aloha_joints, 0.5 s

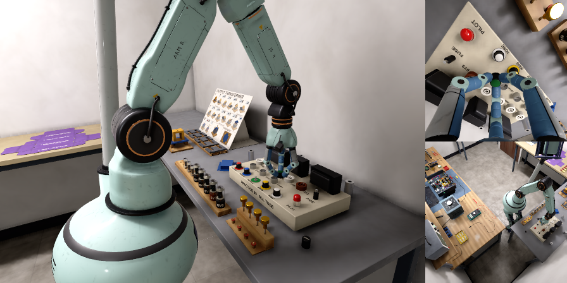R joints -1 18 123 -1 31 -105, 384 2 123, 0 -1 -100, -29 96 -1, 15, tips 0 -16 146, 12 7 146, -14 8 146. Torso joints 284. Base. Camera -104 -574 493, 39 86 -33, 90 -43 -5
[-0.011, 0.322, 2.153, -0.022, 0.541, -1.840, 0.10, 0.000, -0.016, 0.146, 0.012, 0.007, 0.146, -0.014, 0.008, 0.146, 0.284, 0.000, 0.000, 0.000]

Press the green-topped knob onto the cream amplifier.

[-0.245, 0.350, 2.202, -0.075, 0.467, -1.714, 0.00, 0.000, 0.000, 0.138, -0.006, -0.004, 0.134, 0.005, -0.002, 0.134, 0.284, 0.000, 0.000, 0.000]
